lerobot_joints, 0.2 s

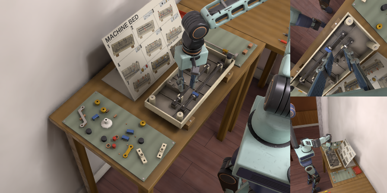R joints 88 61 87 135 -70 68 90, 341 -121 132, 0 -1 -100, 74 67 0, 35. Torso joints 441. Base. Camera 160 663 1093, 25 -56 -79, -92 -40 -1
{"j1.pos": 88.3, "j2.pos": 60.9, "j3.pos": 87.2, "j4.pos": 134.6, "j5.pos": -70.4, "j6.pos": 68.4, "j7.pos": 89.5, "grip.pos": 25, "t1.pos": 441.0, "forward.pos": 0.0, "left.pos": 0.0, "turn_left.pos": 0.0}

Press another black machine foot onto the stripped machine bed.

{"j1.pos": 78.8, "j2.pos": 61.1, "j3.pos": 85.8, "j4.pos": 134.1, "j5.pos": -71.4, "j6.pos": 67.3, "j7.pos": 94.2, "grip.pos": 25, "t1.pos": 441.0, "forward.pos": -0.2, "left.pos": -0.2, "turn_left.pos": 0.0}
